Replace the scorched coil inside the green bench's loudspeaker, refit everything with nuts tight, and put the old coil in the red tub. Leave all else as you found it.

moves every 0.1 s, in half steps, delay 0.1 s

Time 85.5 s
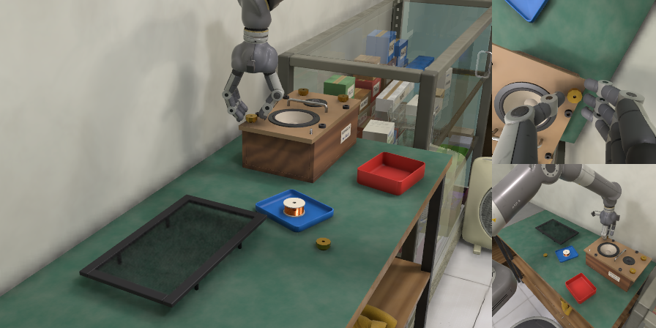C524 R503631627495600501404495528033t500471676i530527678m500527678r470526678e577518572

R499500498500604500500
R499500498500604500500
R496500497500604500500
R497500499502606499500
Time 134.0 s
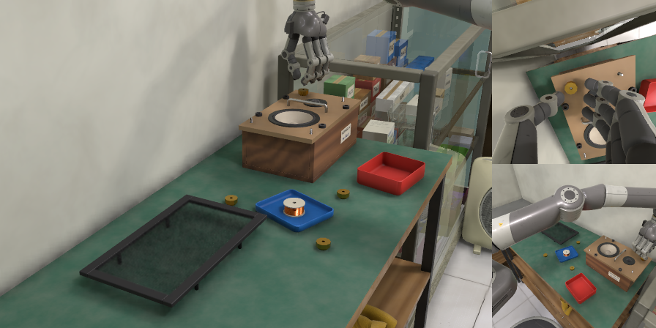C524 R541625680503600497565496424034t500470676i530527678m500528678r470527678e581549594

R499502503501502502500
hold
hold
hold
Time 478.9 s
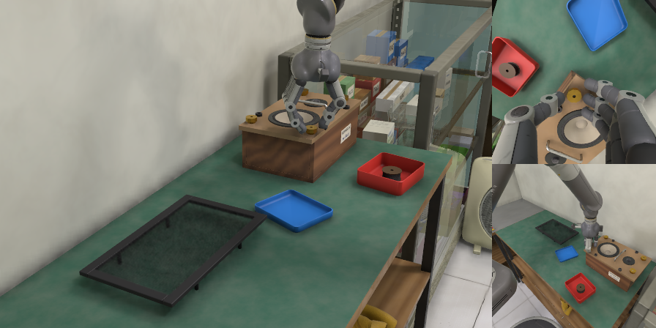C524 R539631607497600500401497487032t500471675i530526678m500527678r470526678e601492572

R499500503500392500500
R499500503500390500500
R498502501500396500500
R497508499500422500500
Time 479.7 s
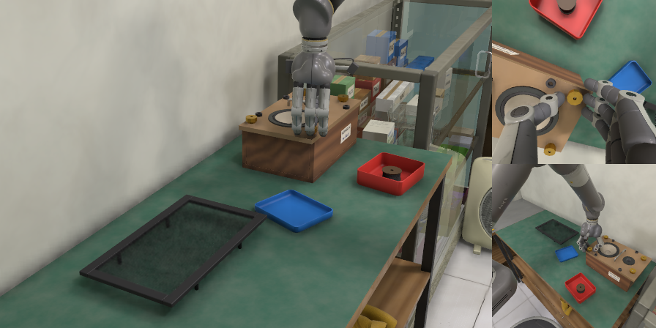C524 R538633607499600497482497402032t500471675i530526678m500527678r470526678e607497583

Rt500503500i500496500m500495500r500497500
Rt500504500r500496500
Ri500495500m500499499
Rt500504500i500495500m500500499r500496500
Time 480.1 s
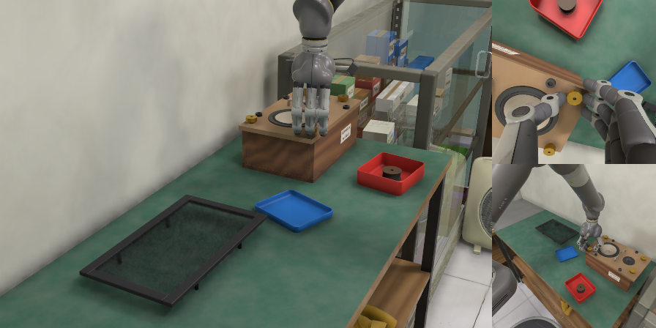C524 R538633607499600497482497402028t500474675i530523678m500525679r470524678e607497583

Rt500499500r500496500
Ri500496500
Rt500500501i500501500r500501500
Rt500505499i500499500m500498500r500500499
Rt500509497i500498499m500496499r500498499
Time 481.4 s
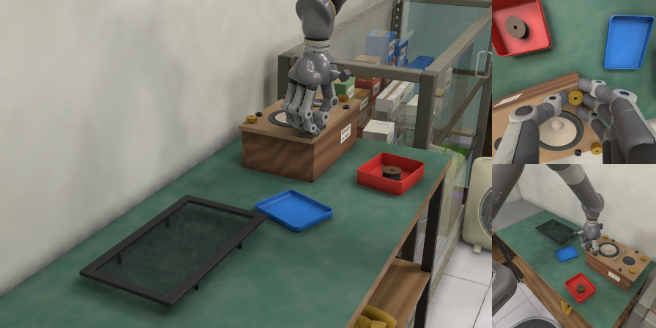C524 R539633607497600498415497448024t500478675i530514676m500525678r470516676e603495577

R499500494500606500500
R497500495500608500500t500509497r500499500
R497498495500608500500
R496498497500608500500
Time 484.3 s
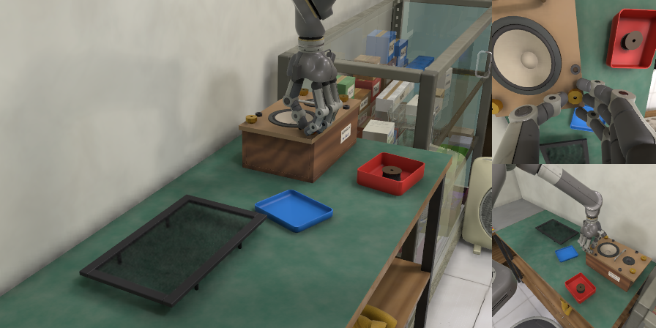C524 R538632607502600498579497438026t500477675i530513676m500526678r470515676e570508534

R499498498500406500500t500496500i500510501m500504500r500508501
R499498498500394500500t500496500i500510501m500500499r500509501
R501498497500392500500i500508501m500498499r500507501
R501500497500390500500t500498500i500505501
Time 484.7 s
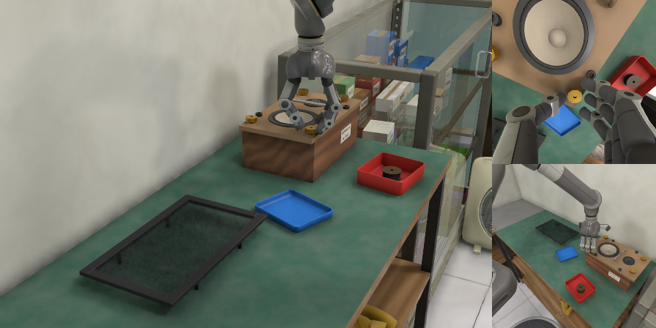C524 R538632606503600500600497504033t500473676i530523677m500529678r470523677e575502539

R501500497500390500500m500498500r500502501
R502500499500392500500r500502501
R502500499500392500500t500499500
R502500499500392500500
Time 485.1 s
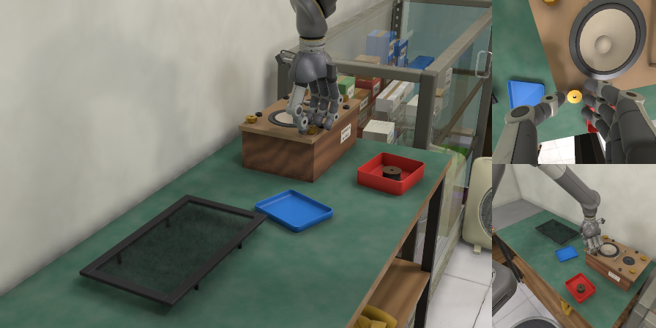C524 R538632606502600503564497577032t500472676i530526678m500527678r470527678e581497546

R502498499500392500500
R503500501499392498500
R503498501500392500500
R503500501498392501500
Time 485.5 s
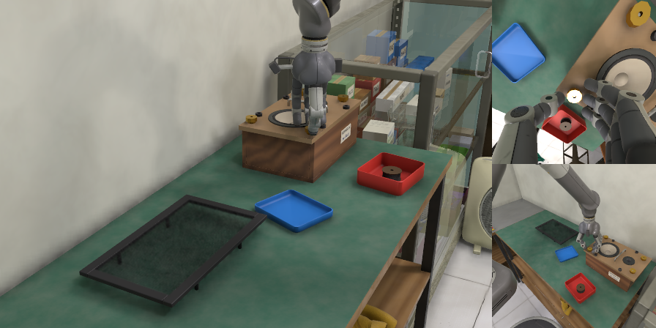C524 R538632606500600504486496599033t500471676i530526678m500527678r470527678e588494553

R503500501500392500500
R501500502500392500500
R500500500499390498500
R501500502499392498500
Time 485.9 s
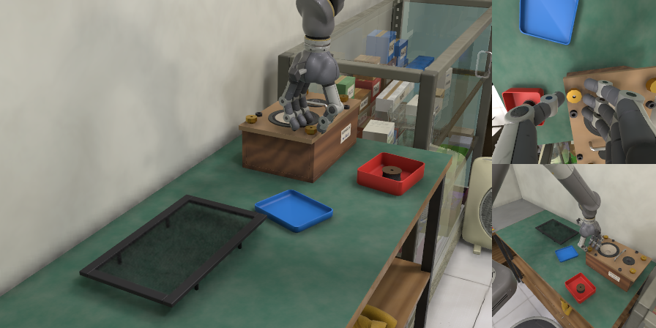C524 R538632606497600502417496556033t500471676i530526678m500527678r470527678e594492562

R501500502498392501500
R501500502498392501500
R501500502500392500500
R499500503500392500500
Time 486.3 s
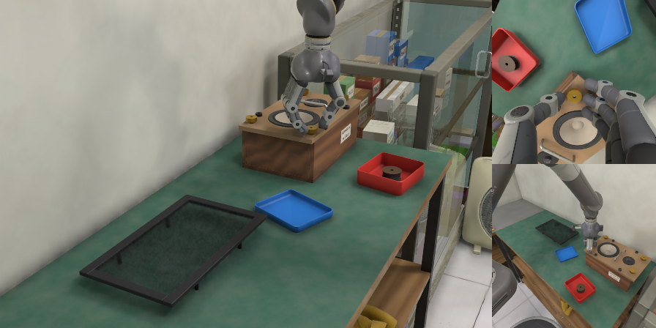C524 R539632607497600499403497476033t500471676i530526678m500527678r470527678e600492571

R499500503500392500500
R499500503500390500500
R498502501500396500500
R497508499500422500500
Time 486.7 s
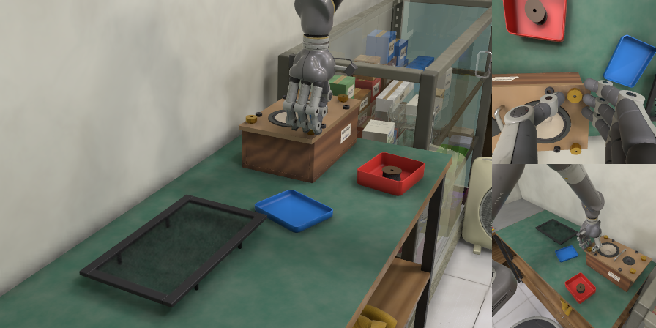C524 R538632607498600497452497412033t500471676i530526678m500527678r470527678e605495579

R500514500500452500500
R500510500500478500500
hold
hold
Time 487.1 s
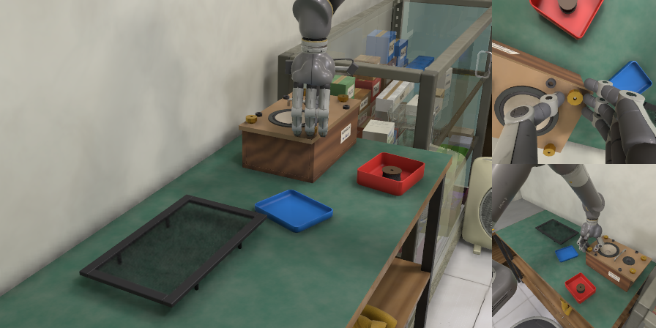C524 R538634607499600497482497402033t500471676i530526678m500527678r470527678e606497583

hold
Rt500504500i500497500m500497500r500495500
Ri500496500m500496500
Rt500504500m500496500r500494499
Rt500504500i500496500m500501500r500495499
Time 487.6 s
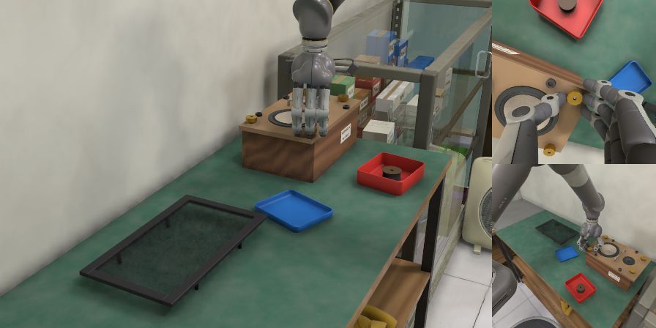C524 R538634607499600497482497402028t500474676i530524678m500525678r470523678e606497583

Rt500504500i500496500r500497500
Rt500503499i500499500m500498499r500499500
Rt500510496i500496498m500493498r500496498
Rt500517493i500493497m500488497r500492497
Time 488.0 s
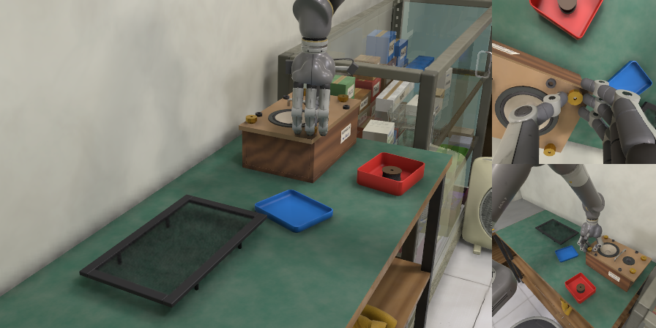C524 R538634607499600497482497402026t500477675i530520678m500526678r470520678e606497583

R500500500500506500500t500519492i500492497m500488497r500491497
R501500497500542500500i500493498m500486496r500493498
R500498496500582500500t500517493m500484496r500495499
R500498496500600500500
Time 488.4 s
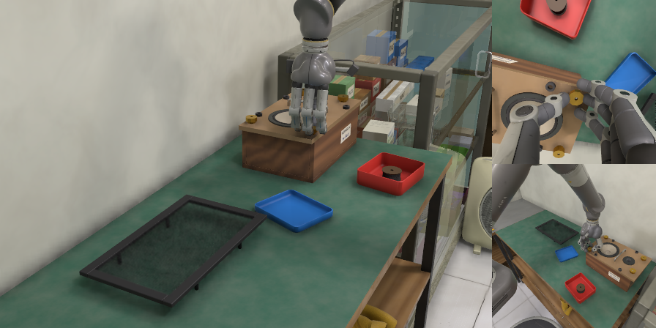C524 R538634607499600497461497408022t500480674i530512674m500526678r470511675e606497582

R500500496500604500500t500517493i500498500
R499500494500604500500m500483495
R497498495500604500500t500515494
R495498496500604500500t500514495i500501501m500484496r500501501
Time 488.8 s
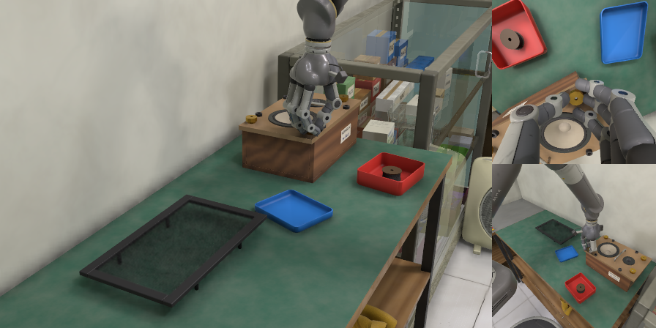C524 R539634607497600499407497462022t500480674i530510674m500526678r470509674e602494575

R495500496500604500500t500513496m500485496
R496500497502604499500t500512496i500502501m500486496r500502501
R495500498502604499500t500511496i500502501m500487497
R495500498500602500500t500509497i500503501m500489497r500503501
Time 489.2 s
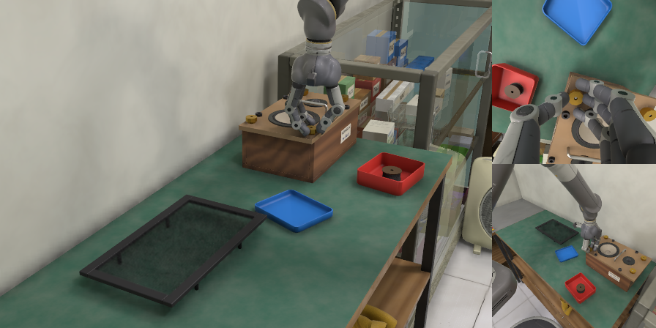C524 R539634606497600501408497539022t500479675i530511675m500525678r470510675e597493567

R496500500500602500500t500508497i500503501m500490497r500503501
R496500500500604500500t500507498i500503501r500503501
R496500500502604499500t500506498i500503501e473506467
R496500500502604499500t500507498m500491498
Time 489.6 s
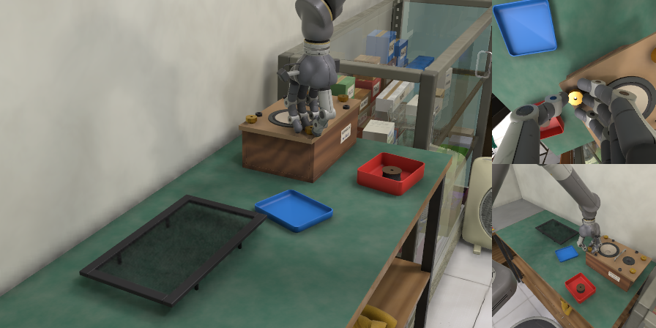C524 R538634606499600503462497592023t500479675i530515676m500525678r470513676e591493559

R496500502500604500500i500501500
R496500502500602500500
R496500502502602499500
R499500503502602499500
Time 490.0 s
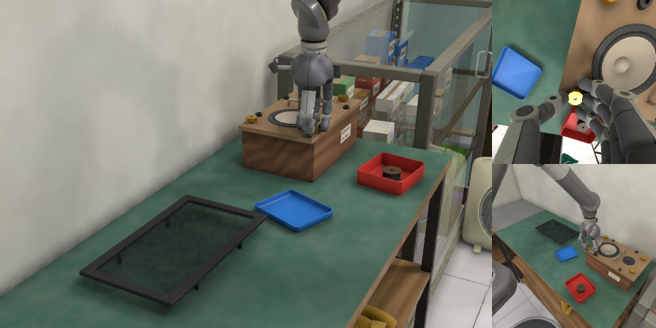C524 R538634606501600502538497592023t500478676i530516677m500525679r470514676e585496551

R499500503502602499500
R499500503500602500500
R500500504500602500500
R502502504500602500500
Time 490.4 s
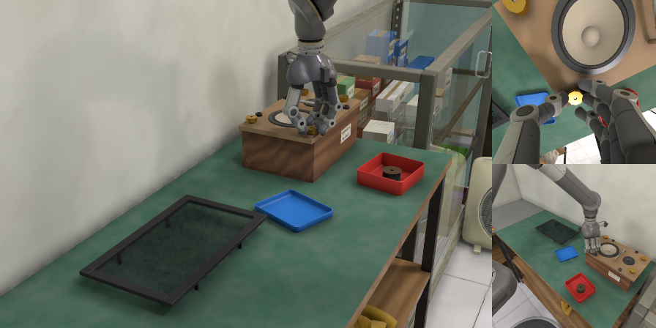C524 R537633606503600501592497539023t500478676i530516677m500525679r470514676e578500544

R501500502502596499500t500506497i500501500r500501500
R501500502502560499500
Rt500506498
Rt500508497i500499500m500490497
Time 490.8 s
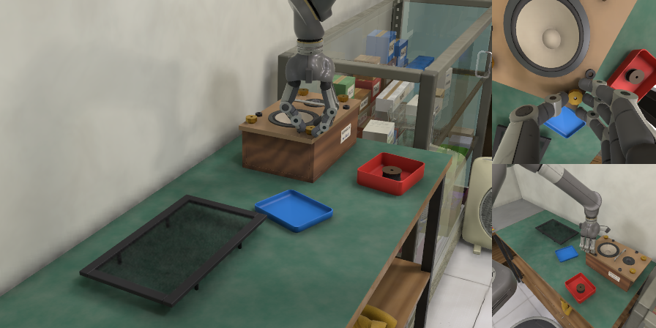C524 R537634607503600500599497484024t500478675i530516677m500525679r470514676e573505538

Rt500512496i500497499m500488496r500498499
R501500502500506500500t500513495i500496499m500487496r500497499
R501500502500536500500t500513495
R503500501500560500500
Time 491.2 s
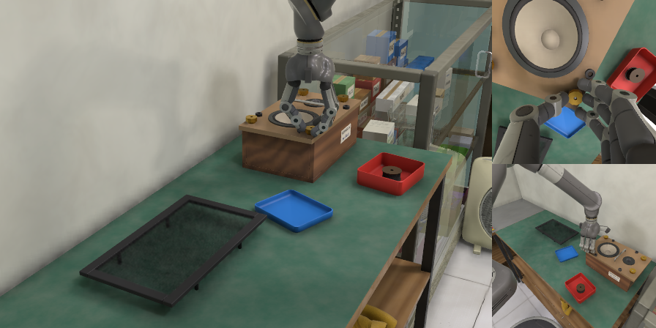C524 R537634607503600499598497479023t500479675i530514676m500525679r470513676e573505538

R503500501500546500500t500511496
R503500501500518500500i500501500m500488496
Rt500510497r500501501
Rt500509497
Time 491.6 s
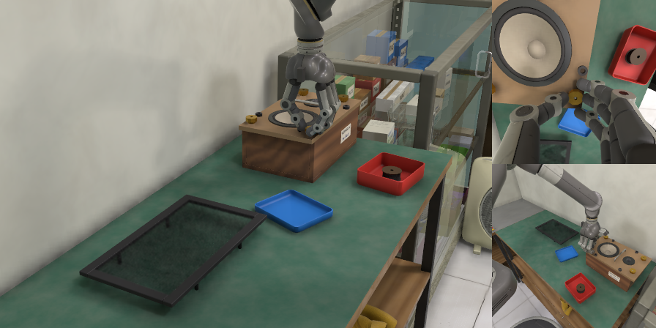C524 R537634607503600499589497455023t500479675i530513676m500525679r470512675e571507535

R502500499500508500500
R503500501500536500500t500509497
R503500501500562500500i500501501m500488497
R504500503500546500500t500508498
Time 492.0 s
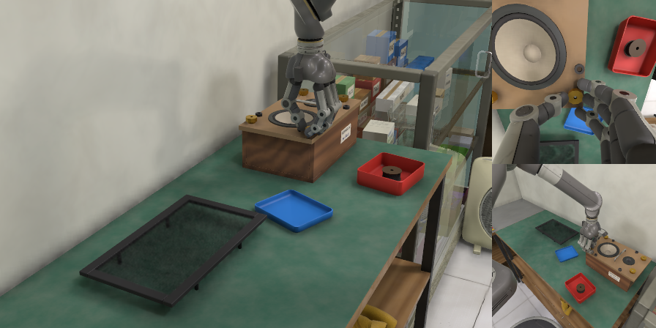C524 R537634606502600498580497440024t500478676i530514676m500525679r470513676e570508534

R507500505500518500500m500489497r500501500
R507500505i500501500m500490497
Rt500507498m500491497
Rt500505498i500501500m500493498r500501500
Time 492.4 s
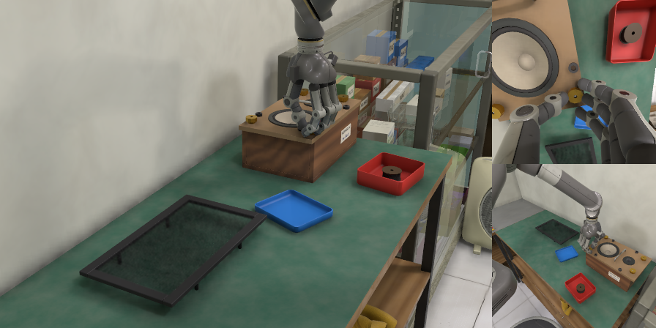C524 R537633606502600497571497429023t500478676i530515677m500524679r470513676e569510533

Rt500502499m500498499r500500501
Rt500499500m500501500r500501500
Rt500498500i500502500m500502500r500502500
Rt500497500i500503500m500503500r500503500
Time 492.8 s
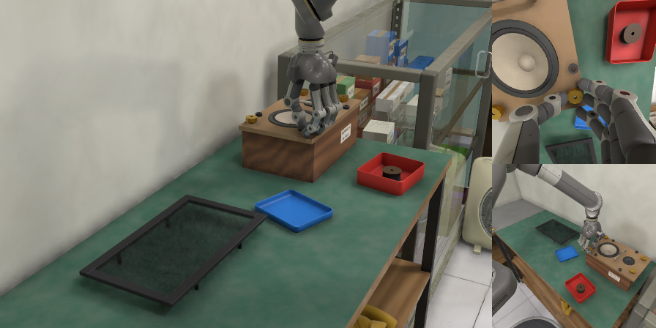C524 R537633607502600497571497429026t500476676i530516677m500526679r470514677e569510533

Rt500496500i500505500m500504500r500505500
Rt500494500i500509501m500505500r500510501
Rt500496500i500508501m500501499r500510501
Ri500506501m500498499
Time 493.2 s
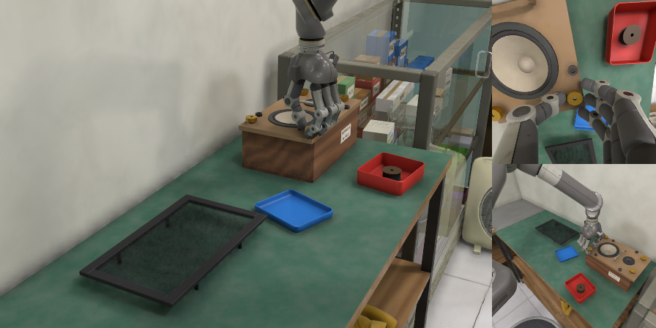C524 R538634607502600498571497429035t500472676i530522677m500530679r470521677e569510533

Ri500504501
hold
Rr500501500
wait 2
R500482500r500501500
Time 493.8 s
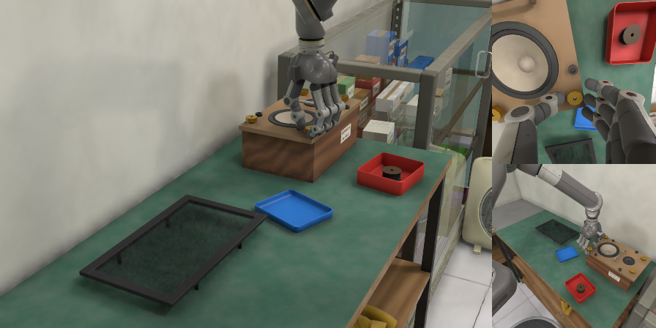C524 R538634607502600498571497429034t500470676i530527678m500528678r470527678e569510533

R500464500
R500464500
R500476500
R500488500
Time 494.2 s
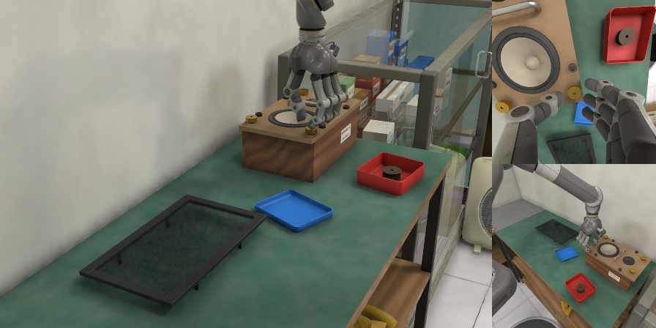C524 R538627607502600498571497429034t500470676i530527678m500528678r470528678e571507532

hold
hold
hold
Rt500499500i500501500m500501500
Rt500486503i500514503m500514503r500514503
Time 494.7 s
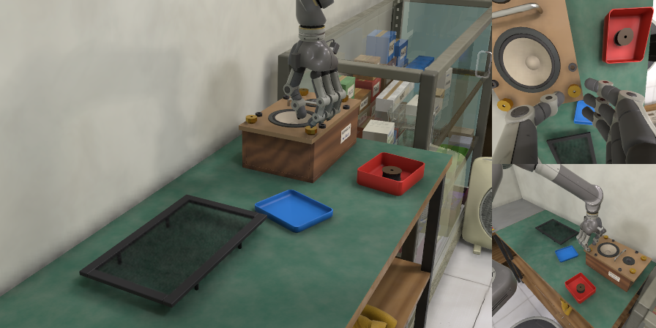C524 R538626607502600498571497429034t500470676i530527678m500528678r470528678e571506532

Rt500456502i500539502m500539502r500543502
Rt500429491i500566494m500567493r500573491
Rt500425480i500568486m500565487r500568485
Rt500446478i500556479m500556479r500543485
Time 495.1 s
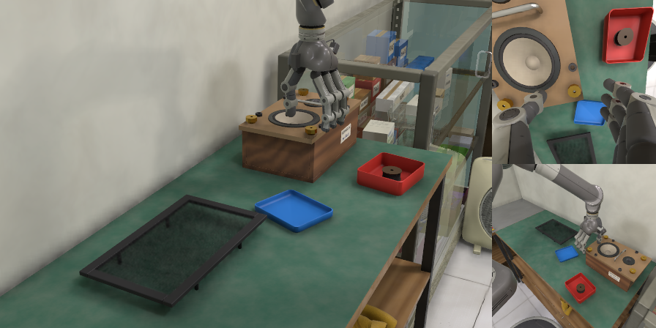C524 R538626607502600498571497429129t500424678i530575680m500576679r470580679e571506532

Rt500469483i500532483r500527485
Rt500487490
hold
Rt500495496
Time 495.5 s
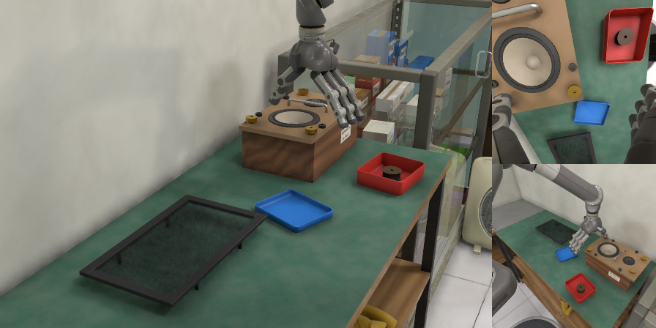C524 R538626607502600498571497429152t500384659i530618661m500618661r470616662e571506532

R495498496500492500500t500497497
R478494476500464500500
R457492450500434500500
R442500431500416500500
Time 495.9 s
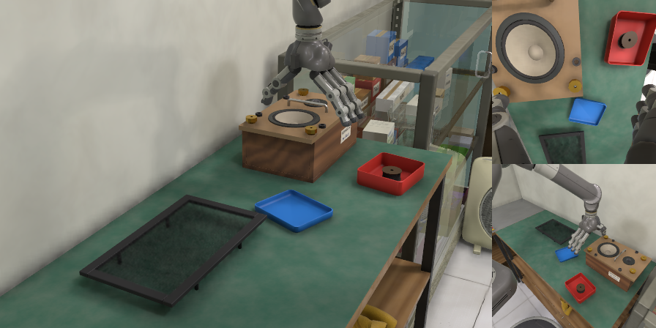C524 R534626603502600498583497444152t500381656i530618660m500618660r470618660e572505531

R434510420501410502500
R430516417501412502500
R430518417500412500500
R430520417500414500500
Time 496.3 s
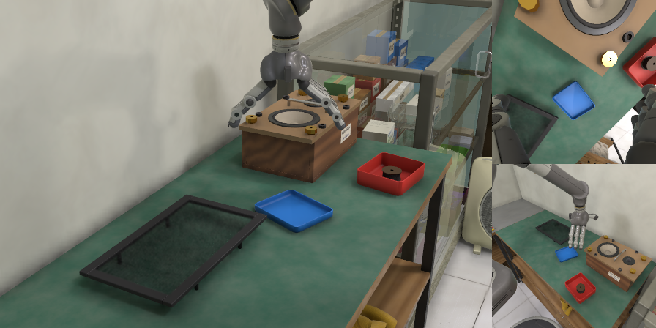C524 R520628586503600500600497508152t500381656i530618660m500618660r470618660e574503527

R430522417499416503500
R431524419499416503500
R434522420498418501500
R431522419498418501500
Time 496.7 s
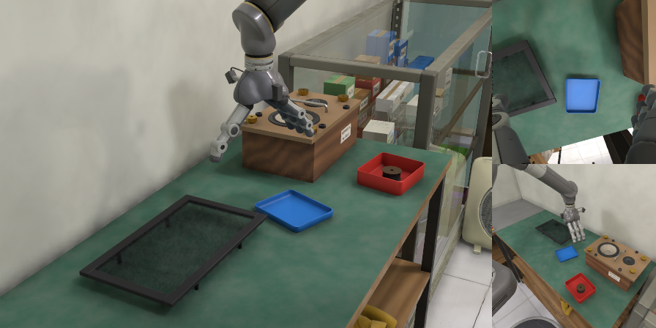C524 R505633568502600502573497568152t500381656i530618660m500618660r470618660e571506524

R431524419498418501500
R431524419498416501500
R431524419496416502500
R431524419496416502500
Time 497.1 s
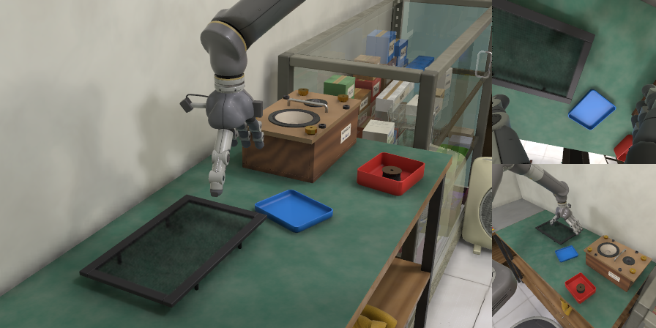C524 R489638550501600502517498598152t500381656i530618660m500618660r470618660e567513522

R432526421499416503500
R434530420498414501500
R435534422498412501500
R441538432498416501500
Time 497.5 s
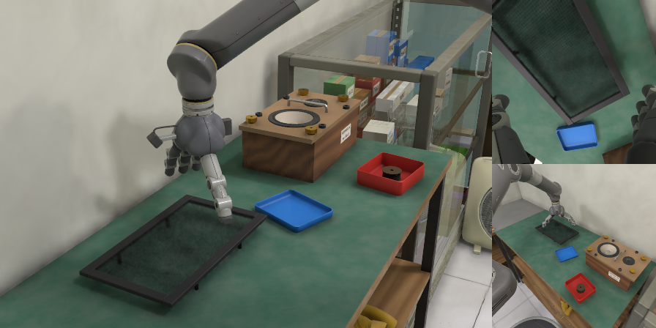C524 R474644532501600501453500588152t500381656i530618660m500618660r470618660e561525522

R451538442498424501500
R467534463498442501500
R483528482498464501500
R494516497498484501500
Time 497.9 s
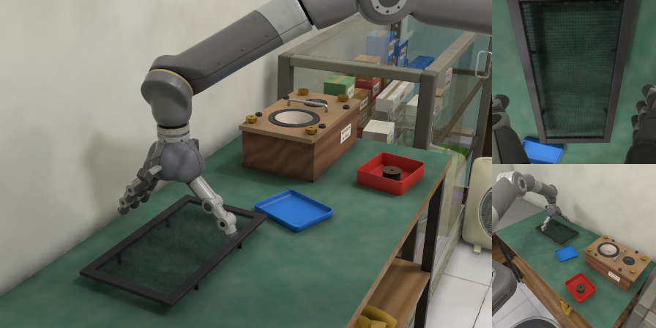C524 R465652521501600500415500553152t500381656i530618660m500618660r470618660e555541521

hold
hold
hold
hold
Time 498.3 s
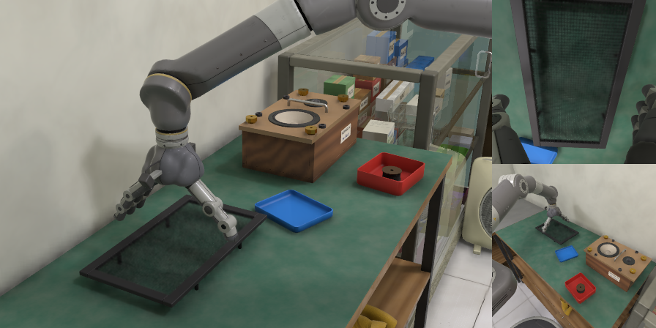C524 R465653521500600500413500550152t500381656i530618660m500618660r470618660e555544521

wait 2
R502522499501500502500
R504542498
R504548498
R497536499
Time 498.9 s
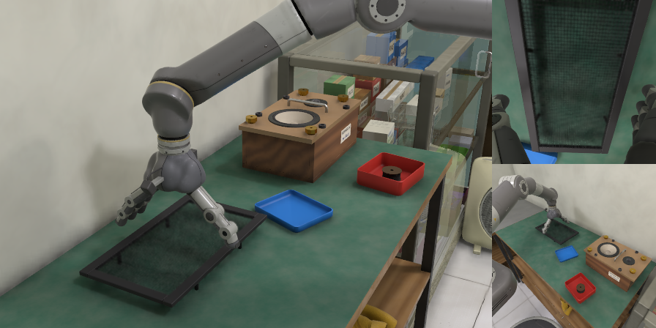C524 R465658521500600500413500550152t500381656i530618660m500618660r470618660e554546521

R500530500
R500524500
R501514502
hold
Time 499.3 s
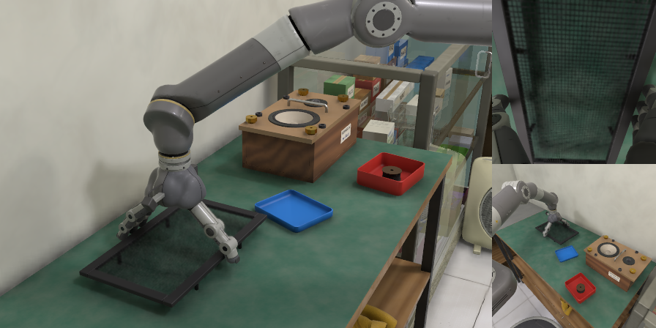C524 R465665521500600500413500550152t500381656i530618660m500618660r470618660e553552521

hold
hold
Rt500504504i500495503m500495503r500495503
Rt500511510i500487508m500487508r500487508
Rt500506504i500497502m500497502r500497502
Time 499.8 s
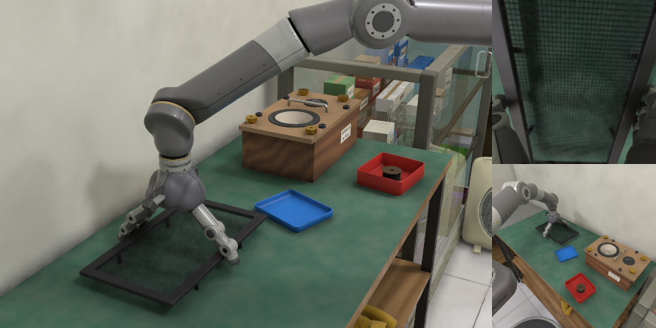C524 R465666521500600500413500550152t500381656i530618660m500618661r470618661e553552521

Rt500516510i500495504m500495504r500494504
Rt500529515i500490507m500490507r500489507
Rt500530516i500486509m500486509r500486509
R500502500t500529515i500484509m500484509r500484509
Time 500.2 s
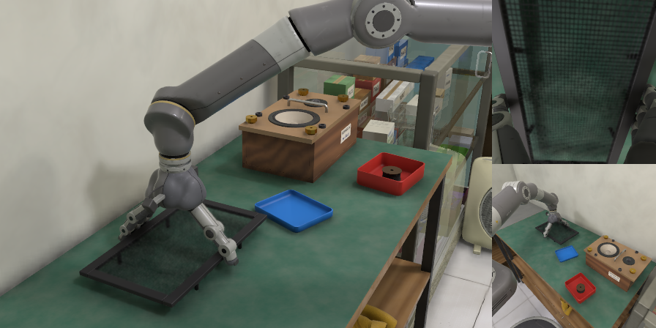C524 R465665521500600500413500550152t500385659i530615662m500616662r470615662e553552521

R500494500
R500484500
R500472500
R500464500
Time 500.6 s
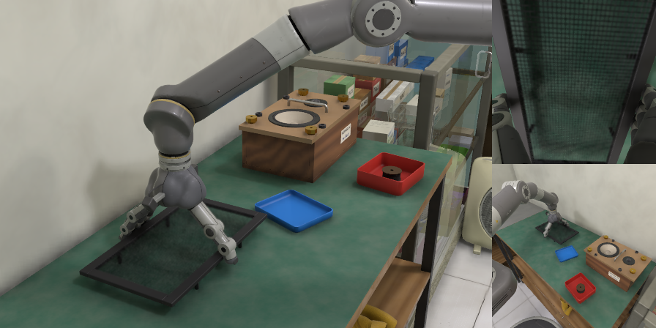C524 R465664521500600500413500550152t500385659i530614663m500614663r470614663e554550521

R500460500
R500464500
R500478500
hold
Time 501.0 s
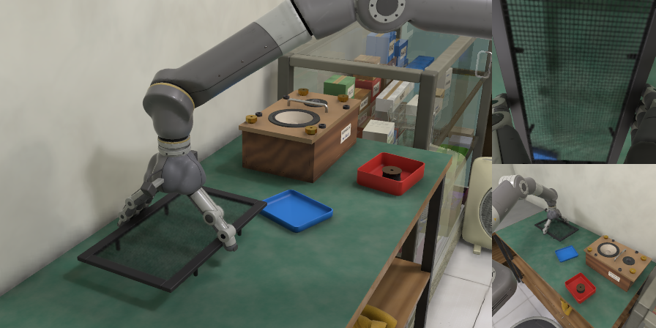C524 R465656521500600500413500550152t500385660i530614663m500614663r470614663e555544521

hold
hold
hold
R511474517500520500500
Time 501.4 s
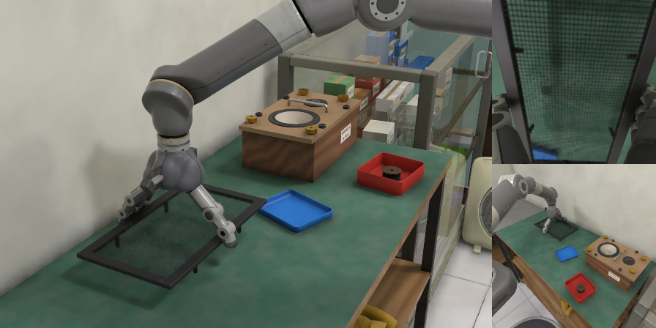C524 R465656521500600500413500550152t500385660i530614663m500614663r470614663e555544521

R522452536500540500500
R534440559500552500500
R543450572500558500500
R546456582500560500500
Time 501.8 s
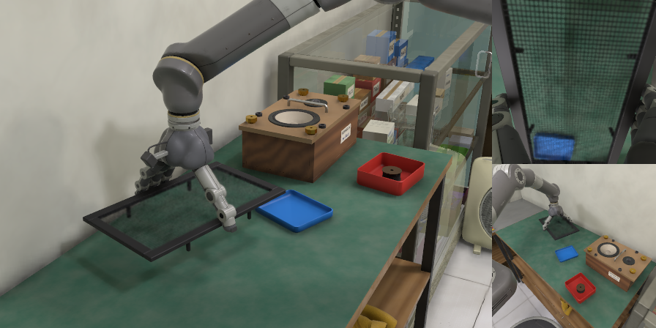C524 R471646530499600500433499574152t500385660i530614663m500614663r470614663e557533522

R550460584499558498500
R551462586499556498500
R549466587499556498500
R551468586500556500500t500527514m500485509r500484509
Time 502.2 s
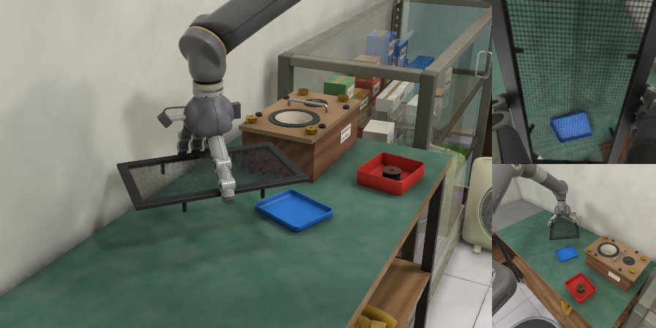C524 R481638549499600500473500596152t500385660i530614663m500614663r470614663e563519527

R552470588502554499500
R552470588501554497500
R550470589499554498500
R551472591500554500500
